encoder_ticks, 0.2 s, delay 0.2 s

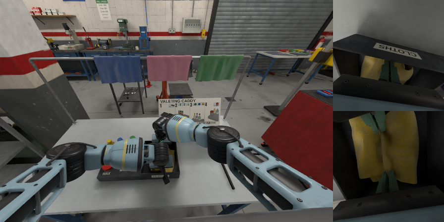R joints 78 -3 -99 44 -96 73 -130, 506 1 827, -7 0 -100, 0 100 0, 6. L joints 71 14 -98 94 51 -78 88, 393 6 830, 20 0 -98, 0 100 0, 2. Torso joints 516. Base. Camera 99 -5 1454, 79 -4 -62, -5 -100 0
2932,2009,924,2551,954,2883,566,6,2857,2202,937,3118,2628,1158,3044,2,516,0,0,2048

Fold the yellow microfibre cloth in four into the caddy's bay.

2927,2007,922,2540,951,2877,560,6,2851,2196,935,3105,2622,1163,3042,3,516,0,0,2048
